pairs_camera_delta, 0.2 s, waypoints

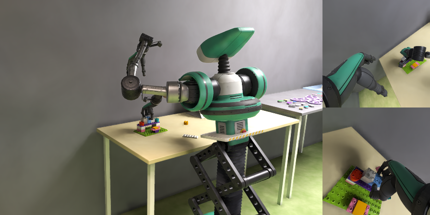R -93 82 2129, 0 97 25, -67 -19 72, 20, tips 17 23 106, 17 69 108, 7 45 63, -10 43 56, -22 41 51. L -131 -201 1848, -2 97 24, 57 21 -79, 96, tips 15 12 123, 21 -106 124, 4 -106 125, -13 -107 122, -28 -104 102. Base. Camera 1428, 2 -97 -25

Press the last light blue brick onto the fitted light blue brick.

R: position x=+5 y=-23 z=-6 rotation rx=-0.2 ry=+0.3 rz=+0.9 grip=+11 thumb thumb_x=-2 thumb_y=-9 thumb_z=+4 index index_x=-1 index_y=+10 index_z=+2 middle middle_x=+0 middle_y=-1 middle_z=+5 ring ring_x=+0 ring_y=-1 ring_z=+2 little little_x=+0 little_y=-1 little_z=+2 | L: position x=+0 y=+0 z=+0 rotation rx=+0.2 ry=+0.0 rz=-0.1 | base forward=+1 left=+0 turn_left=+0.0
